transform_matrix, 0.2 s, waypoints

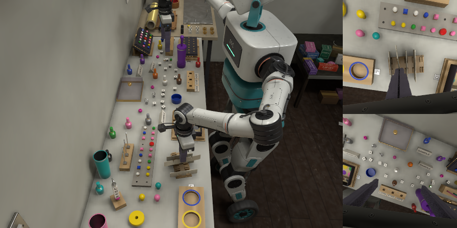R 379 -340 262, 0 0 -100, 0 -100 0, 128. L 408 296 78, 0 0 -100, 9 -100 0, 1. Base. Camera 578 1018 1029, -12 -72 -69, -99 17 0
right matrix: 1.000 0.000 0.000 0.379 0.000 -1.000 0.000 -0.340 0.000 0.000 -1.000 0.262; gripper: 0.128
left matrix: 0.996 0.086 -0.001 0.408 0.086 -0.996 -0.003 0.296 -0.001 0.003 -1.000 0.078; gripper: 0.001
base: 0.000 0.000 0.000

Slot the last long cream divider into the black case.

left matrix: 0.959 0.283 -0.001 0.401 0.283 -0.959 -0.003 0.264 -0.001 0.003 -1.000 0.111; gripper: 0.000
